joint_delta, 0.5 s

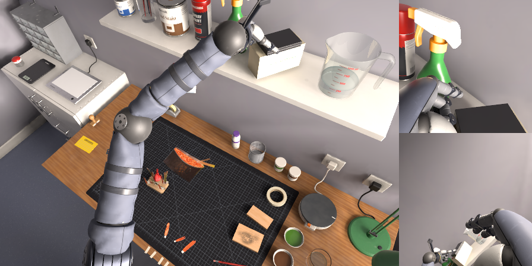R joints 96 38 -25 102 -80 58 -84, 402 -82 948, -24 97 4, 96 23 16, 96, tips 15 -12 123, 21 106 124, 4 106 125, -13 107 122, -28 104 102. L joints -32 124 56 54 64 -77 103, 581 676 791, 75 13 -65, 18 -98 0, 70, tips 15 11 123, 16 -105 124, 6 -43 74, -10 -41 66, -22 -39 58. Torso joints 822. Camera 324 69 1256, 4 57 -82, 98 -17 -8

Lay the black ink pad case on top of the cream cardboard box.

R499500500499501500499500 L638397513740440336543499t500500501i500501500m500500500r500501500l500500501
